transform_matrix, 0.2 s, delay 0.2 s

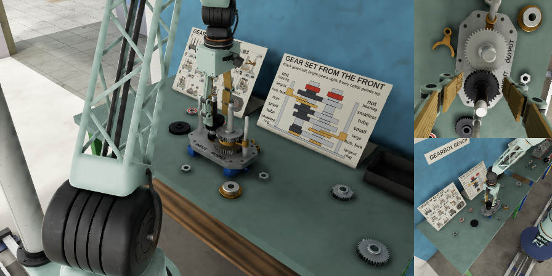R 658 332 172, 0 0 -100, -100 0 0, 79. Camera -160 -394 798, 61 57 -55, 69 -73 0
matrix: 0.004 -1.000 0.002 0.658 -1.000 -0.004 0.000 0.332 0.000 -0.002 -1.000 0.172; gripper: 0.079

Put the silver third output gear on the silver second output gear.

matrix: 0.005 -1.000 -0.003 0.651 -1.000 -0.005 -0.001 0.240 0.001 0.003 -1.000 0.179; gripper: 0.095
